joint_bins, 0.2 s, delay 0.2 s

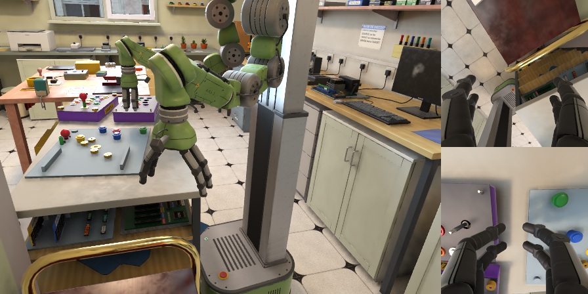R joints 15 -21 70 66 115 153 23, 451 -301 95, 0 -1 -100, 22 97 -1, 28, tips 19 -22 147, 18 22 146, -18 22 146, -18 -22 146. L joints 38 -12 81 46 117 152 -140, 416 463 138, 0 0 -100, 79 -62 0, 126, tips 18 74 147, 18 -74 147, -18 -74 147, -18 74 147. Torso joints 755. Base. Camera 536 1050 494, -33 -85 -41, -94 34 3

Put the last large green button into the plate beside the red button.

108 122 118 144 128 128 148 56 128 128 128 128 128 128 128 128 128 128 128 128 128 128 128 128 128 128 128 255 128 128 128 128 128 128 128 128 128 128 128 128 128 128 128 128
